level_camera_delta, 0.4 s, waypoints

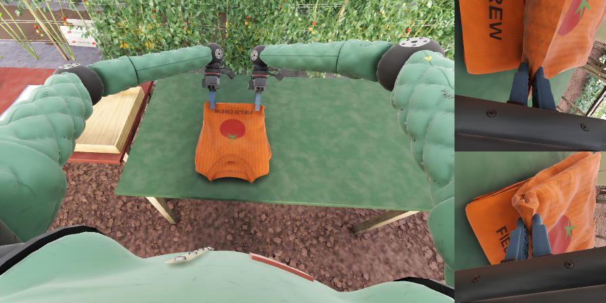R 132 638 651, -4 76 -64, -4 -64 -76, 7. L -66 638 664, -4 77 -64, -5 -64 -77, 7. Base. Head 8 56. Camera 740, 0 84 55, 100 0 0

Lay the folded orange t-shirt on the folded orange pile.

R501516515500500500498 L501516514500500500499 B500500500
